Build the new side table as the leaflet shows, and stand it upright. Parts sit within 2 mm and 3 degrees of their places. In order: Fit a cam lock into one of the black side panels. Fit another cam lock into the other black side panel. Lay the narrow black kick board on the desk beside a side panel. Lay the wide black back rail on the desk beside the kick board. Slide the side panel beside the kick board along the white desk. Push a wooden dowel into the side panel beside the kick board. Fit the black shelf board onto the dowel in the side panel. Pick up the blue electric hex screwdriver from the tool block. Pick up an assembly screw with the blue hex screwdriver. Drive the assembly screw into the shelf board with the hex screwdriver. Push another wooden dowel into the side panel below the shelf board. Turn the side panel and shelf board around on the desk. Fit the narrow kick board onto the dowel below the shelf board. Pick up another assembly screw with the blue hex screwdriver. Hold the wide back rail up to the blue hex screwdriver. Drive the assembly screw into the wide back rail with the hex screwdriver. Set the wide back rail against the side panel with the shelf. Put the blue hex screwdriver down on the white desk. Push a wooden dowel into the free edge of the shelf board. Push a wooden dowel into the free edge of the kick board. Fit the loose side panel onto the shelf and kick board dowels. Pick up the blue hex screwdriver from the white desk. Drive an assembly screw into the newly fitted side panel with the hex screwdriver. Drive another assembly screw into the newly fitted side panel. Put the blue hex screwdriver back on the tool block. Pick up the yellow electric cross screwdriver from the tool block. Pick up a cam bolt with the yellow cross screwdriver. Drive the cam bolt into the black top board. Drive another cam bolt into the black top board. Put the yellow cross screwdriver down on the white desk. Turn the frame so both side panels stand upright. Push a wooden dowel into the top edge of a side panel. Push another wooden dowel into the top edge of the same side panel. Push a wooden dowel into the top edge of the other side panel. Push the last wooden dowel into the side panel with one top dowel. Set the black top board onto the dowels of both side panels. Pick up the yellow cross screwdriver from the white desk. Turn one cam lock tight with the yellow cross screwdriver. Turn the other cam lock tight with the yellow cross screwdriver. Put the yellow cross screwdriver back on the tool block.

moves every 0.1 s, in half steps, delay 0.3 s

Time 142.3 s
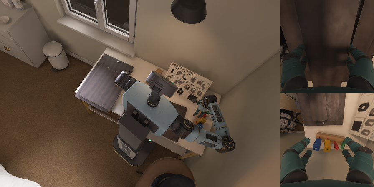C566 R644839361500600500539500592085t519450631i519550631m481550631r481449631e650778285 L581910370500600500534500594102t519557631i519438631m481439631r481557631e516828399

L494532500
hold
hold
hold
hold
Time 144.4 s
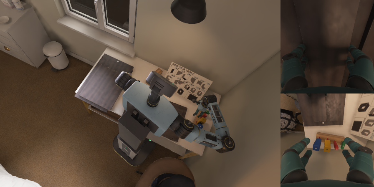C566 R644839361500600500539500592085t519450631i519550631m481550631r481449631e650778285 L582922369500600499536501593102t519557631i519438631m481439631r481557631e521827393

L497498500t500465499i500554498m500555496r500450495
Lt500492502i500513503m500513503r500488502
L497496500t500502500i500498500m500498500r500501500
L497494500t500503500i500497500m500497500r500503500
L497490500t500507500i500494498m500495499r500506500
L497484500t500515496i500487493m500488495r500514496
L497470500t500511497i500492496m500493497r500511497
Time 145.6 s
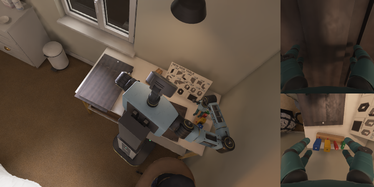C566 R644839361500600500539500592085t519450631i519550631m481550631r481449631e650778285 L582917369500600500536500593112t519572628i519427627m481428627r481571628e519828396

hold
hold
hold
hold
B499499495
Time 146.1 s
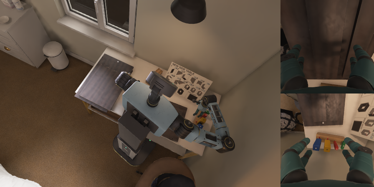C566 R644839361500600500539500592085t519450631i519550631m481550631r481449631e650778285 L582908369500600500536500593112t519572628i519428628m481428628r481571628e516828400

B496497482
B493494468
B492493463
B494494471
hold
hold
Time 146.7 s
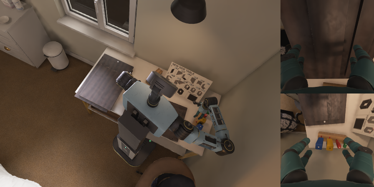C566 R645839355500600500543500590085t519450631i519550631m481550631r481449631e648778278 L584908366500600500540500592112t519572628i519428628m481428628r481571628e519828398

hold
B500500500
R497498497 L497498497t500499501i500501501m500501501r500499500
L498498491t500497502i500503502m500503502r500497501
Lt500495503i500505503m500505503r500496503
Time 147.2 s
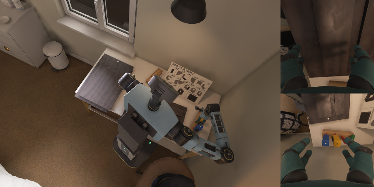C566 R646839346500600500548500588085t519450631i519550631m481550631r481449631e645778270 L586908360500600500545500590112t519572628i519428628m481428628r481571628e523828397

Lr500496502
Li500503502r500497502
hold
hold
hold
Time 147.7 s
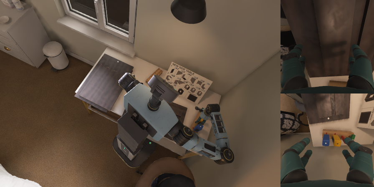C566 R646839345500600500548500588085t519450631i519550631m481550631r481449631e645778269 L586908359500600500545500589112t519567631i519432630m481432630r481568630e523828396

L486498499503508500500t500496501i500506502m500506502r500494502
L473498499507516502500t500483505i500526506m500526506r500475506
L459500501508526504500t500493502i500511503m500511503r500489503
L450500503512534505500t500481503i500530503m500530503r500470503
L448500507512540505500t500500499i500500499m500500499r500500499
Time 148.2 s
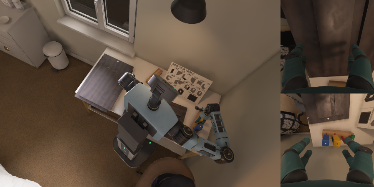C566 R646839345500600500548500588085t519450631i519550631m481550631r481449631e645777269 L585908360500600500545500589112t519566631i519435632m481435631r481565632e523828396

L449500511515542506500t500488501i500518500m500518500r500482500
L453500519515544506500t500514496i500478495m500479495r500521495
L458500525516544507500i500479495m500479495
L465500532516544507500r500521495
L471500537516544507500
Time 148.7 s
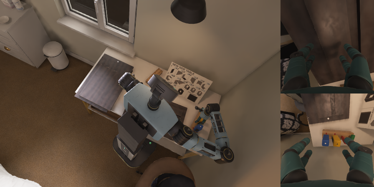C566 R646839346500600500548500588085t519450631i519550631m481550631r481449631e645778269 L577908361498600508565495576075t519549635i519458636m481458636r481542636e520828400

L479500546515544506500
L484498550515544506500
L494500558515544506500
L497500562516544507500
L507500570516544507500
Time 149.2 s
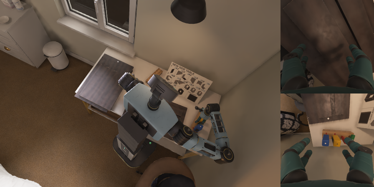C566 R646839346500600500548500588085t519450631i519550631m481550631r481449631e645778269 L570908367499598520585491551109t519563631i519438631m481438631r481562631e519826405

L512498576515544506500
L517498582515544506500
L522500589515544506500
L530500595515544506500
L536500603515544506500
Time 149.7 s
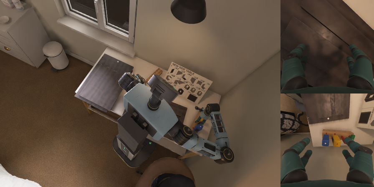C566 R646839346500600500548500588085t519450631i519550631m481550631r481449631e645778269 L570908381503595531597491521109t519563631i519437631m481437631r481563631e520822412

L544498609515544506500
L550498612515544506500
L550498609515540506500
L546500602514534504500
L538508583510526502500
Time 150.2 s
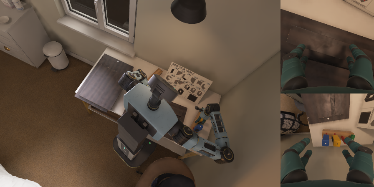C566 R646839346500600500548500588085t519450631i519550631m481550631r481449631e645777269 L577908400510592539599495489109t519563631i519437631m481437631r481563631e522816421

L529518562506518500500
L518530543
L511534532502504499500
L505526519
hold
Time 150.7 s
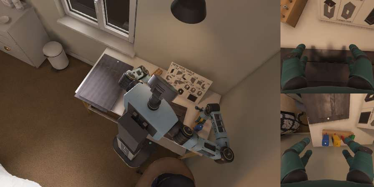C566 R646839346500600500548500588085t519450631i519550631m481550631r481449631e645777269 L586909420516589543594500466109t519563631i519437631m481437631r481563631e526811424

hold
hold
hold
L502512509
L507526518
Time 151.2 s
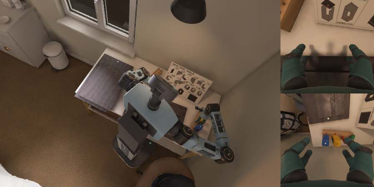C566 R646839346500600500548500588085t519450631i519550631m481550631r481449631e645777269 L588914424517588544593500464109t519563631i519437631m481437631r481563631e527813422

L511534522
L510532521
L506526513
L500522506
L498520501
L497518500
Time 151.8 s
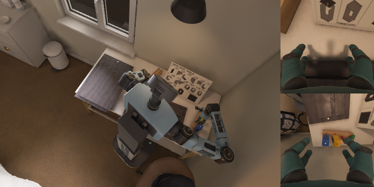C566 R646839346500600500548500588085t519450631i519550631m481550631r481449631e645777269 L590919427517588544593500464109t519563631i519437631m481437631r481563631e530814418

L497514500
hold
hold
hold
hold
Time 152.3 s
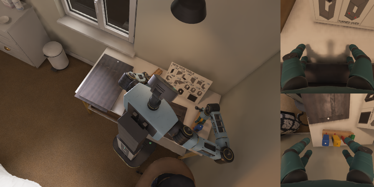C566 R646839346500600500548500588085t519450631i519550631m481550631r481449631e645777269 L590923428517588544593500464109t519563631i519437631m481437631r481563631e531817413

L497500500
L497504500
L499506498
L499508498
L497508500
L497508500
L497498500
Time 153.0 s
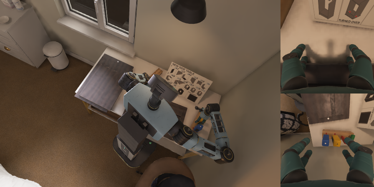C566 R646839346500600500548500588085t519450631i519550631m481550631r481449631e645777269 L591924428517588544593500464109t519563631i519437631m481437631r481563631e532817412

hold
hold
hold
hold
hold
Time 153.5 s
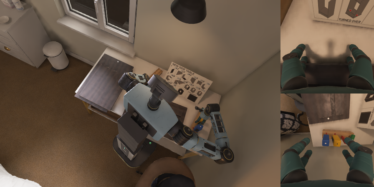C566 R646839345500600500548500588085t519450631i519550631m481550631r481449631e645778269 L591925428517588544593500464109t519563631i519437631m481437631r481563631e532817411

L496500495
L489500478
L480500454
L470498434
L462500412
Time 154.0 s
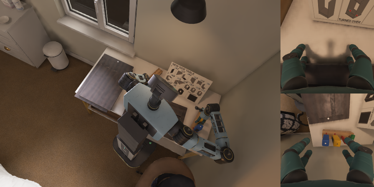C566 R646839345500600500548500588085t519450631i519550631m481550631r481449631e645777269 L591925428517588544593500464109t519563631i519437631m481437631r481563631e532817411

L461500400
L461496400
L471478428
L483458462r500501500
L494458490
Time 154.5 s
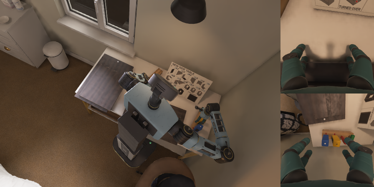C566 R646839346500600500548500588085t519450631i519550631m481550631r481449631e645777269 L586924417517588544593500464109t519563631i519437631m481437631r481563631e529819412

hold
hold
hold
Lr500499500
hold
